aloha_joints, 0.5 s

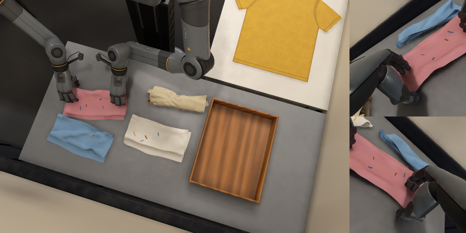R joints 35 66 -102 102 -35 -34 124, 404 -195 18, 5 8 -100, 97 23 7, 58, tips 17 10 123, 27 84 124, 6 84 125, -16 84 121. L joints 34 27 -104 98 -10 -83 128, 358 -5 18, 8 -5 -100, -97 -24 -7, 57, tips 17 -10 123, 27 -84 125, 6 -84 125, -16 -84 121. Torso joints 820. Base. Camera 603 350 1165, -19 -6 -98, -30 95 0
[0.601, 0.474, -1.816, 1.718, -0.182, -1.455, 2.235, 0.59, 0.017, -0.010, 0.123, 0.027, -0.084, 0.125, 0.006, -0.084, 0.125, -0.016, -0.084, 0.121, 0.609, 1.152, -1.781, 1.779, -0.619, -0.601, 2.169, 0.60, 0.017, 0.010, 0.123, 0.027, 0.084, 0.124, 0.006, 0.084, 0.125, -0.016, 0.084, 0.121, 0.820, 0.000, 0.000, 0.000]

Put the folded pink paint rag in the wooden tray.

[0.600, 0.472, -1.819, 1.713, -0.185, -1.457, 2.237, 0.45, 0.017, -0.016, 0.123, 0.027, -0.075, 0.125, 0.006, -0.075, 0.125, -0.016, -0.076, 0.121, 0.607, 1.151, -1.779, 1.775, -0.625, -0.600, 2.173, 0.44, 0.017, 0.018, 0.123, 0.027, 0.075, 0.124, 0.006, 0.076, 0.125, -0.016, 0.076, 0.121, 0.820, 0.000, 0.000, 0.000]
